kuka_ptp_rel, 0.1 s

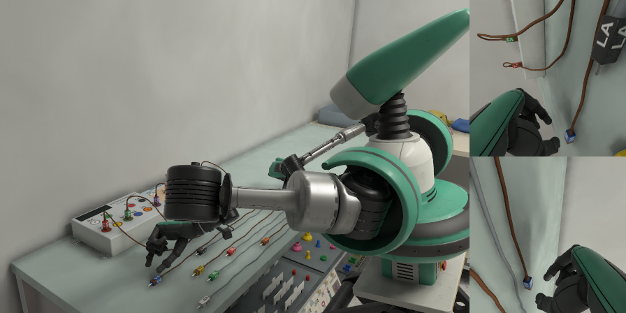R joints 102 61 -117 119 20 -94 51, 506 -369 842, 0 -82 -57, 100 0 0, 11, tips 15 28 124, 15 66 126, 6 43 74, -10 40 66, -21 39 59. L joints 112 44 -129 116 32 -98 64, 510 304 839, -1 82 -58, -100 -1 -1, 11, tips 15 -28 124, 15 -65 125, 7 -43 74, -10 -40 66, -22 -40 59. Torso joints 194. Base. Camera -110 858 1419, 54 -77 -34, -82 -58 2

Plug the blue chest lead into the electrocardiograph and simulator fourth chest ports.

R: PTP_REL {A1 -0.55, A2 -0.29, A3 -0.13, A4 -0.44, A5 -0.35, A6 0.22, A7 0.43}
R: GRIP(11.3)
L: PTP_REL {A1 -0.47, A2 0.21, A3 -0.34, A4 0.45, A5 -0.57, A6 -0.20, A7 0.62}
L: GRIP(11.6)
